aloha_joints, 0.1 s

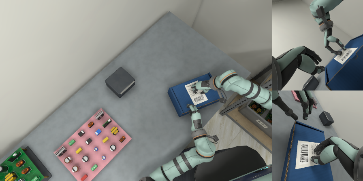R joints 44 24 -36 100 75 -100 33, 470 -42 97, -7 -10 -99, 61 78 -12, 15, tips 13 26 105, 18 55 106, 3 54 106. L joints 22 29 -65 129 -24 -92 98, 397 49 133, 72 -6 -69, -68 9 -73, 16, tips 13 -25 105, 18 -53 105, 3 -54 105. Torso joints 292. Base. Camera 246 368 1096, 32 -11 -94, -33 -94 0
[0.376, 0.510, -1.127, 2.246, -0.412, -1.601, 1.711, 0.20, 0.013, -0.025, 0.105, 0.018, -0.053, 0.105, 0.003, -0.054, 0.105, 0.772, 0.427, -0.628, 1.751, 1.315, -1.739, 0.582, 0.19, 0.013, 0.026, 0.105, 0.018, 0.055, 0.106, 0.003, 0.054, 0.106, 0.292, 0.000, 0.000, 0.000]

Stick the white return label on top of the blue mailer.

[0.411, 0.760, -0.967, 2.390, -0.065, -1.485, 1.623, 0.20, 0.012, -0.025, 0.105, 0.018, -0.052, 0.105, 0.003, -0.054, 0.105, 0.754, 0.421, -0.634, 1.741, 1.295, -1.718, 0.561, 0.18, 0.013, 0.026, 0.105, 0.018, 0.053, 0.106, 0.003, 0.053, 0.105, 0.292, 0.000, 0.000, 0.000]
